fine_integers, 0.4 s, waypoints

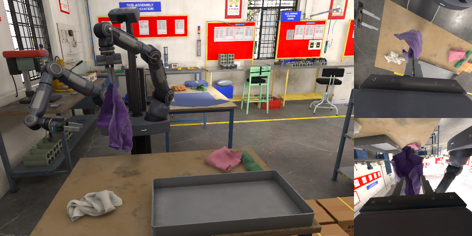R 440 -253 259, 3 98 -17, -100 3 0, 40. L 466 -52 498, 0 6 -100, -31 95 5, 2. Base. Camera 1581 164 665, -95 7 -32, 9 100 -3
44013,-25304,25925,-13074,13511,10990,4018,46576,-5241,49829,-4841,30904,874,206,0,0,0

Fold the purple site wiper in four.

44011,-25311,25926,-13075,13515,10988,4018,46574,-5223,49795,-4823,30908,876,8,-1,14,0
